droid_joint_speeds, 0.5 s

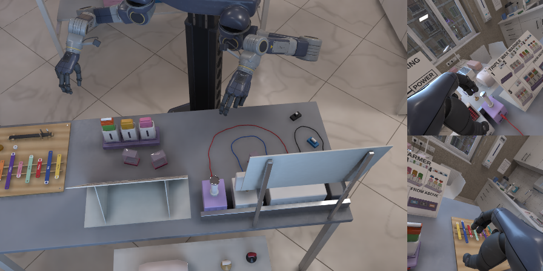R joints 82 70 -63 116 63 -70 29, 492 -320 272, 31 13 -94, 95 -4 30, 49, tips 14 15 125, 23 79 125, 7 78 125, -10 40 66, -22 39 60. L joints 94 92 -52 121 88 -71 37, 423 307 364, 31 -13 -94, -95 -5 -31, 62, tips 15 -8 124, 24 -85 126, 6 -85 125, -10 -40 66, -22 -39 60. Torso joints 559. Base. Camera 1284 578 1520, -51 -22 -83, -38 93 -1

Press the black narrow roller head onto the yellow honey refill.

[0.00, 0.00, 0.00, 0.00, 0.00, 0.00, 0.00, 0.49, 0.000, 0.000, 0.000, 0.000, 0.000, 0.000, 0.000, 0.000, 0.000, 0.000, 0.000, 0.000, 0.000, 0.000, 0.000, 0.00, 0.00, 0.00, 0.00, 0.00, 0.00, 0.00, 0.35, 0.000, 0.000, 0.000, 0.000, 0.000, 0.000, 0.000, 0.000, 0.000, 0.000, 0.000, 0.000, 0.000, 0.000, 0.000, 0.000, -0.060, -0.180, 0.564]
